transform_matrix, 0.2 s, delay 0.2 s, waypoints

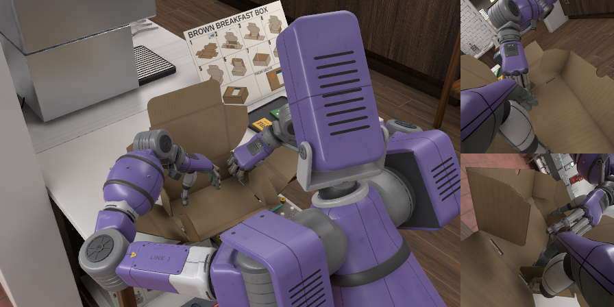R 516 -111 893, 45 -4 -89, 10 100 1, 0, tips 14 40 124, 22 52 125, 5 52 124, -13 52 121. L 501 39 920, 1 -2 -100, 1 100 -2, 84, tips 16 1 125, 21 -98 126, 3 -98 126, -13 -98 122. Base. Camera -320 569 1783, 63 -48 -60, -62 -79 -2
right matrix: -0.888 0.097 0.450 0.516 0.089 0.995 -0.039 -0.111 -0.452 0.005 -0.892 0.893; gripper: 0.000; thumb: 0.014 0.040 0.124; index: 0.022 0.052 0.125; middle: 0.005 0.052 0.124; ring: -0.013 0.052 0.121
left matrix: -1.000 0.015 0.006 0.501 0.015 1.000 -0.020 0.039 -0.006 -0.020 -1.000 0.920; gripper: 0.084; thumb: 0.016 0.001 0.125; index: 0.021 -0.098 0.126; middle: 0.003 -0.098 0.126; ring: -0.013 -0.098 0.122
base: 0.000 0.000 0.000

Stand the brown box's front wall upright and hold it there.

right matrix: -0.894 0.101 0.437 0.518 0.091 0.995 -0.044 -0.113 -0.439 0.001 -0.899 0.885; thumb: 0.021 0.063 0.114; index: 0.020 0.040 0.120; middle: 0.004 0.048 0.122; ring: -0.012 0.049 0.120
left matrix: -0.999 0.033 0.001 0.451 0.033 0.999 -0.008 0.020 -0.001 -0.008 -1.000 0.962; gripper: 0.087; thumb: 0.015 0.004 0.124; index: 0.021 -0.097 0.125; middle: 0.004 -0.098 0.125; ring: -0.013 -0.099 0.122
